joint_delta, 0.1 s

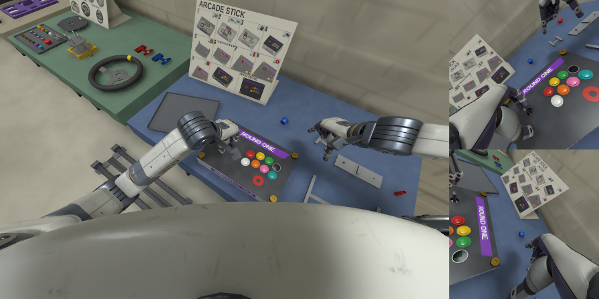R joints 6 102 -36 138 37 -38 65, 384 -337 162, 0 0 -100, 99 15 0, 70, tips 15 -12 123, 15 102 125, 6 44 76, -10 40 66, -21 39 59. L joints 28 16 -53 125 22 -91 24, 402 -30 139, 0 0 -100, -75 66 0, 38, tips 15 -20 125, 24 -73 126, 6 -73 125, -10 -40 66, -21 -39 60. Torso joints 695. Base. Head -3 62. Camera 114 -3 648, 47 -2 -88, -5 -100 0

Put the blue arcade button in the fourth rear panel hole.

R484484525477541513452485t501514501i500489500m500500498r500500500l500500500 L500500500499500500500501t500500500i500500500m500500500r500500501l500500500 B500500500
